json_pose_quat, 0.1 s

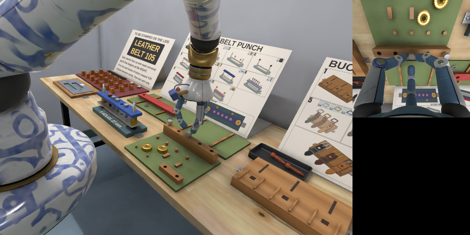R 483 -88 82, 0 1 -100, 50 87 0, 23, tips 0 -19 147, 17 10 146, -17 10 147. Base. Camera 29 -448 386, 66 61 -44, 72 -69 10
{"arm": {"position": [0.483, -0.088, 0.082], "rotation": [0.001, -0.260, -0.966, -0.003], "gripper": 0.023, "thumb": [0.000, -0.019, 0.147], "index": [0.017, 0.010, 0.146], "middle": [-0.017, 0.010, 0.147]}, "base": [0.000, 0.000, 0.000]}

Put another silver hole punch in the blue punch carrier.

{"arm": {"position": [0.480, -0.089, 0.065], "rotation": [0.000, -0.259, -0.966, -0.003], "index": [0.016, 0.010, 0.147], "middle": [-0.017, 0.010, 0.146]}}
